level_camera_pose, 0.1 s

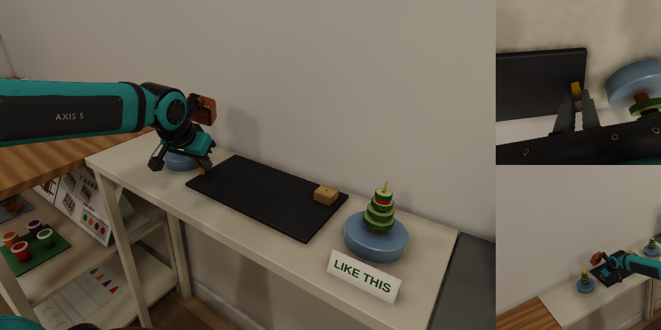R -120 387 699, 25 84 48, -89 0 46, 11. Camera 429, -1 49 87, 100 3 0
R470597425525584548411500546011

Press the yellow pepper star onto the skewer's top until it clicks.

R474588421527584547414500551000
